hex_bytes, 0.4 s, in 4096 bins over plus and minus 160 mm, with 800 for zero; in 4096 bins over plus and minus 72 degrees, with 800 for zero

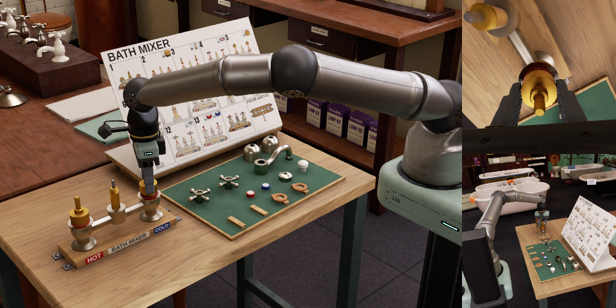R -204 746 1277, 0 100 0, -26 0 97, 40. Base. Camera 1680, -1 47 89, 100 1 0

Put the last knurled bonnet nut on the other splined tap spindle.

7F880A8018008017B4BB3800800800
